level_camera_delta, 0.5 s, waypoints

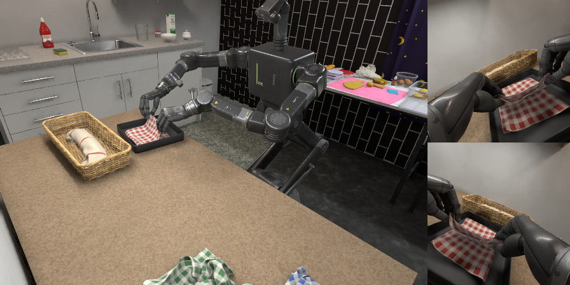R -281 532 1155, -11 85 -52, -70 -44 -56, 0, tips 14 38 125, 21 51 126, 4 49 126, -12 47 121, -27 49 109. L -205 531 1045, -53 85 8, 77 43 46, 0, tips 15 -41 125, 22 -54 126, 4 -51 127, -12 -47 122, -28 -49 109. Base. Camera 603, 2 50 87, 100 -4 0

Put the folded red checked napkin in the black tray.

R517522508493505509501t503520492i499488495m501494497r500500500l500500500 L512521504495506510501t502479492i498512495m500508496r500500500l500500500 B500500500
